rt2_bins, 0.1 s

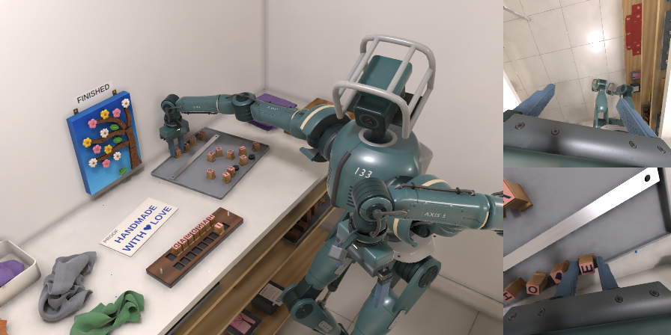R 356 -745 833, 0 0 -100, 95 30 0, 33. L 369 348 1164, 0 0 -100, 0 -100 0, 110. Base. Camera 866 832 1927, -38 -71 -59, -88 48 -1

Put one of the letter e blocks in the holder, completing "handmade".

0 128 128 128 128 128 128 225 128 128 128 128 128 128 0 128 128 128
